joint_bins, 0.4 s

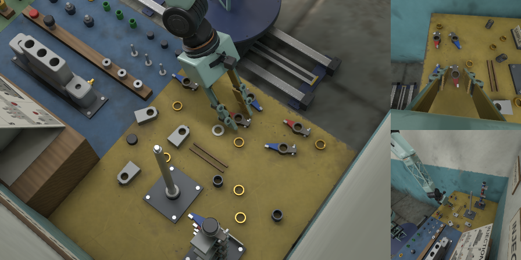R joints -31 57 109 103 24 -152, 668 545 36, 5 50 -87, 99 -12 0, 45. Torso joints 230. Camera 1136 862 1223, -28 -29 -91, -62 78 -6

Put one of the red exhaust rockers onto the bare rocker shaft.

128 129 128 129 128 126 66 128
